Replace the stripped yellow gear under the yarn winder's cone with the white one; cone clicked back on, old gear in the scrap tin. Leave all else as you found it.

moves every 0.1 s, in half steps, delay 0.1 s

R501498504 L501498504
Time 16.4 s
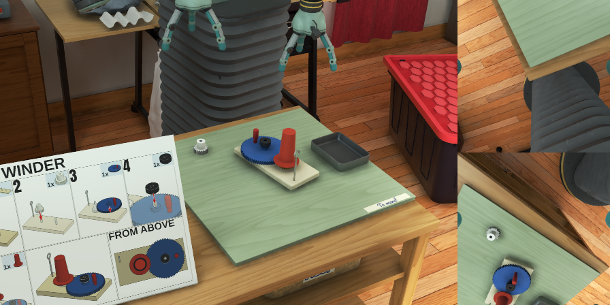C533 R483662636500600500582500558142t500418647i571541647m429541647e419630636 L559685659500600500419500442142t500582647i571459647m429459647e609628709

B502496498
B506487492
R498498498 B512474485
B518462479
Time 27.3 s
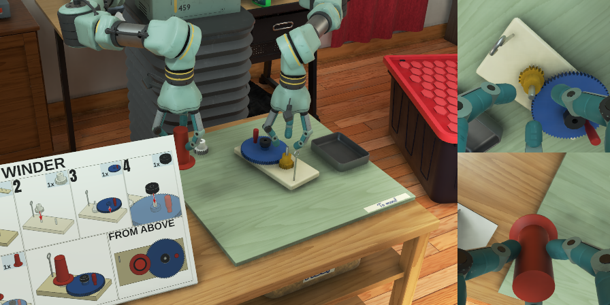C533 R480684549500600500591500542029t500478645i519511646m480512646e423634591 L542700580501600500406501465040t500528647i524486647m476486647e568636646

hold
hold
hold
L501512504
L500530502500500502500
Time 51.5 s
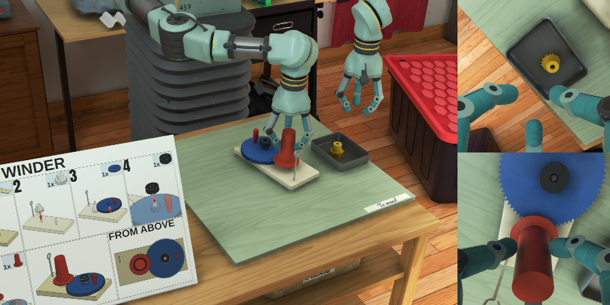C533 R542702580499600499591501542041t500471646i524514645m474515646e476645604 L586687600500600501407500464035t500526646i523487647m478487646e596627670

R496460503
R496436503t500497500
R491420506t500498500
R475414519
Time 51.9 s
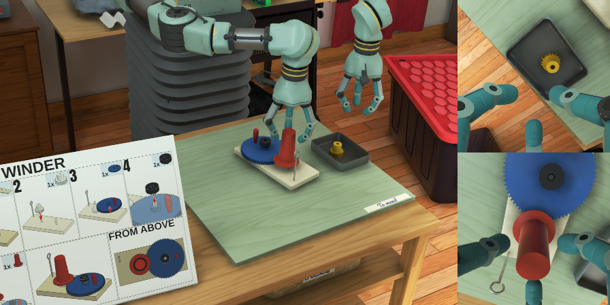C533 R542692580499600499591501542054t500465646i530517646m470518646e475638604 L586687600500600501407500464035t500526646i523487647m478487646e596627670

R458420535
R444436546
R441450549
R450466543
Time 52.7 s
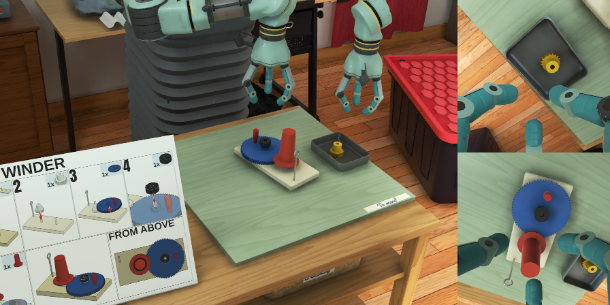C533 R529677592500600499591501542054t500465646i530517646m469518646e460631596 L586687600500600501407500464035t500526646i523487647m478487646e596627670

hold
hold
hold
hold
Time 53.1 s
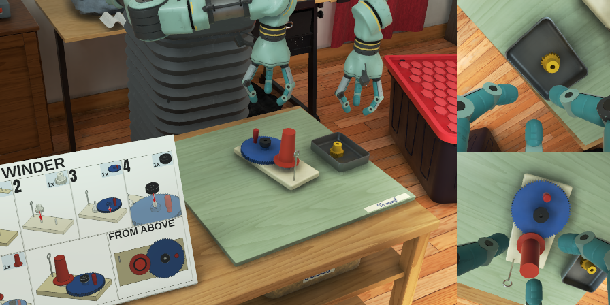C533 R529677592499600499591501542054t500465646i530517646m469518646e460631597 L586687600500600501407500464035t500526646i523487647m478487646e596627670

hold
hold
hold
hold
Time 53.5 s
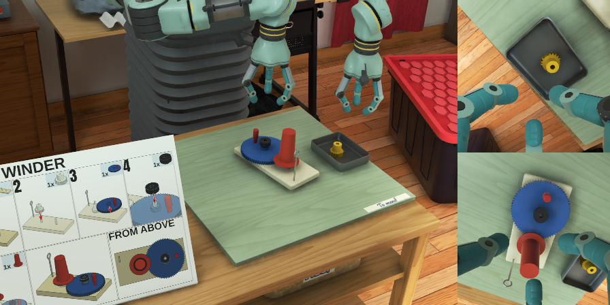C533 R529677592499600499591501542054t500465646i530517646m469518646e460631597 L586687600500600501407500464035t500526646i523487647m478487646e596627670

hold
hold
hold
hold
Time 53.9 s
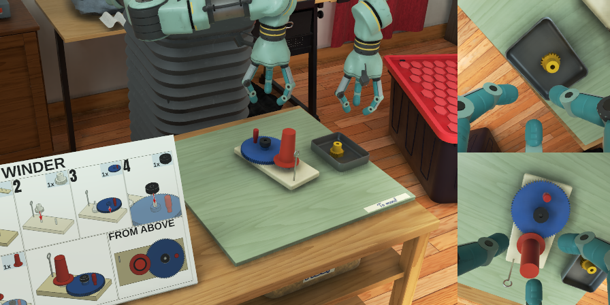C533 R529677592499600499591501542054t500465646i530517646m469518646e460631597 L586687600500600501407500464035t500526646i523487647m478487646e596627670

done
